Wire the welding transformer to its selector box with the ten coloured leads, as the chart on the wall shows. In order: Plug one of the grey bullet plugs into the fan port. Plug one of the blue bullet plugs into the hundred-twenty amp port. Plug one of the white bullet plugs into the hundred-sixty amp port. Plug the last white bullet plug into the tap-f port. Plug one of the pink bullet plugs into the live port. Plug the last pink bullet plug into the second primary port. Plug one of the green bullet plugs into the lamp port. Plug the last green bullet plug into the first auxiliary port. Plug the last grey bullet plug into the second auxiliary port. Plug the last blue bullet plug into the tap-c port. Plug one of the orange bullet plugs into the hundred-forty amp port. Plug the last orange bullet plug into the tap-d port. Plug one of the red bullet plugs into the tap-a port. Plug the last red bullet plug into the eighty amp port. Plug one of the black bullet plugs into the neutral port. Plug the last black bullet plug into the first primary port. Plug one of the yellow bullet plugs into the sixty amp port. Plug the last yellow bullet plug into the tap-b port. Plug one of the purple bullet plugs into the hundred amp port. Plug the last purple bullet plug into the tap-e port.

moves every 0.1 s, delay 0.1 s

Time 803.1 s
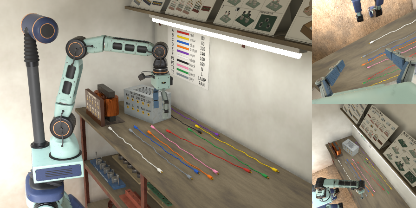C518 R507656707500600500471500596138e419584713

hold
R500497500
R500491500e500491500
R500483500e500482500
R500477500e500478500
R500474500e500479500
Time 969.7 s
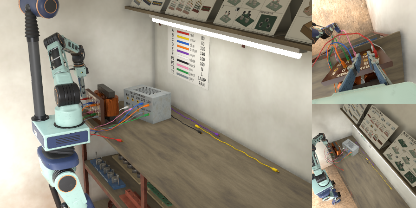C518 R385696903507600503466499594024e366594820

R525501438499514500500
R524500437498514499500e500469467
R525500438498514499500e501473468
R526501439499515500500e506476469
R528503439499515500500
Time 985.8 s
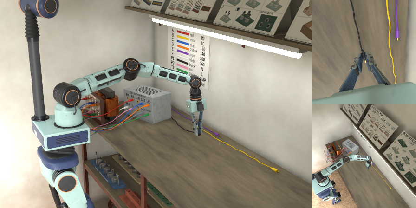C518 R557719806506600494589497545013e468628801

R503485436499503502500
R505487436499503501500
R504487436
R502486437500501500500
R499485440
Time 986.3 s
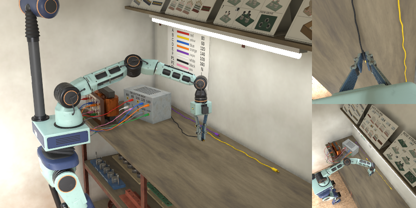C518 R559711772503600493591500541013e473620787

R496485443500499500500e504488478
R494485446500497500500
R492485449500496500500
R490484449500496501500
R488484453500495501500
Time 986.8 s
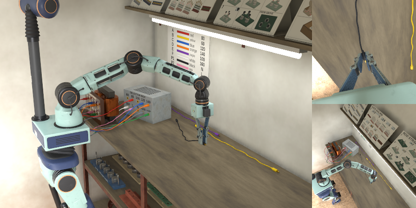C518 R557703741504600494589499545013e474613774

R484481456501492501500
R478476461501489501500
R470473487500485501500
R465473516500482501500e471461520
R463474538499482501500e464461530
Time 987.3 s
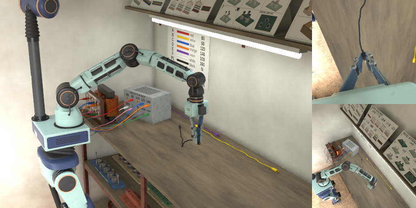C518 R545691725504600497578499563013e466597771

R463476547499482501500e459462529
R464477549500482501500e456465524
R464478551500482501500e455468519
R464481553500482501500e455471514
R465484554500482501500e455474510
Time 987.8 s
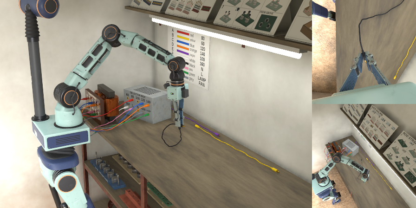C518 R527679747506600497555499583013e446581781

R466487555500483501500e458478506
R466491556500484501500e460482503
R467495557500485501500e464486501
R469498556501485501500e470489500
R469500558501485501500
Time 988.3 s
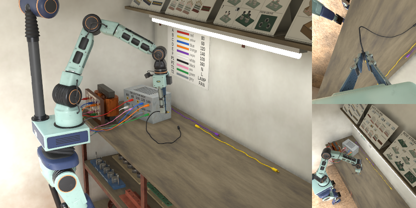C518 R506673779506600498524500597013e419568784

R469501558500486501500
R470502556500486500500
R470502558501485500500
R470501557501486500500
R470502557500486500500
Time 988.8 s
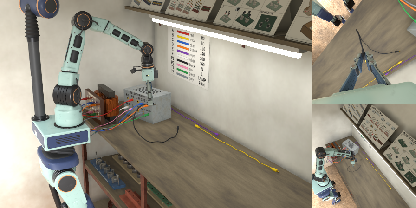C518 R491674808507600500499500600013e410566784

R472504557500485500500e489504515
R473506558501485500500e491507520
R474510559501486500500
R477513558501486500500
R479516559501485500500
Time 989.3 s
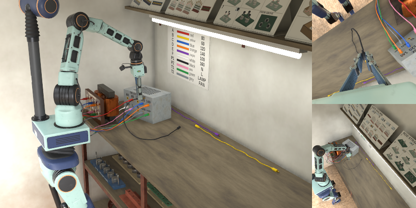C518 R473677842507600502469501595013e404570796

R482519559501486499500
R484521559501486499500
R485523559501486499500e501525534
R487522558502487500500e502528534
R489522560502487500500
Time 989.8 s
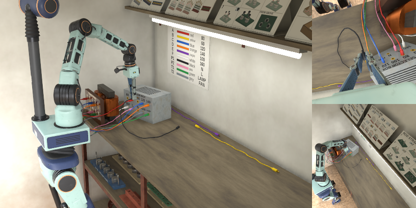C518 R463688874507600503445501584013e405583815

R494520557501489499500
R498521552501491500500
R501525535501495501500
R503529518500497501500
R503529506500498501500
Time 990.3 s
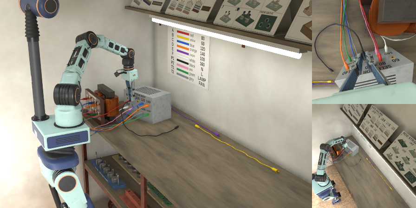C518 R460700898506600504433501574013e409599827

R503527502499499501500
R503527502499500502500
R502525503
R502520502500500501500
R501514501
